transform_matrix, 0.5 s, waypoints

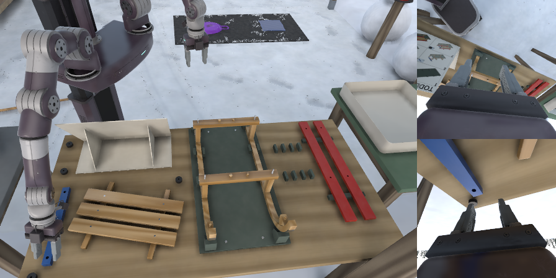R 233 -717 73, 15 -48 -86, 95 31 -1, 52. L 373 136 351, 1 0 -100, 72 69 1, 64. Base. Camera 813 -803 994, -24 63 -74, 92 40 3
right matrix: -0.277 0.949 0.150 0.233 0.816 0.315 -0.484 -0.717 -0.507 -0.012 -0.862 0.073; gripper: 0.052
left matrix: -0.692 0.722 0.012 0.373 0.722 0.692 0.003 0.136 -0.006 0.010 -1.000 0.351; gripper: 0.064
base: 0.000 0.000 0.000

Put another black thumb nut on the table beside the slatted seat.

right matrix: -0.153 0.984 0.096 0.201 0.822 0.180 -0.541 -0.793 -0.549 -0.004 -0.836 0.048
left matrix: -0.692 0.722 0.011 0.373 0.722 0.692 0.003 0.136 -0.006 0.010 -1.000 0.350
